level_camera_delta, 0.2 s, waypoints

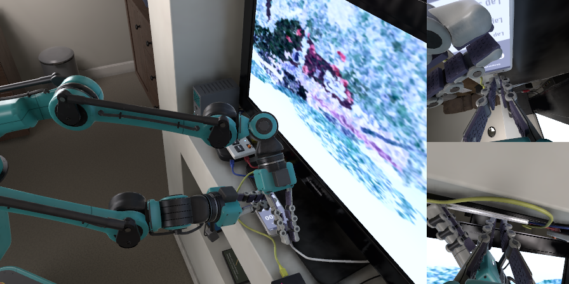R 138 717 598, 84 35 43, -45 0 89, 12. L 178 718 497, 24 71 -67, 94 0 34, 10. Camera 757, 0 66 75, 100 -1 0

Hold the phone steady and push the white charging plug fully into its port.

R501511500498499503501 L501502500500500500490
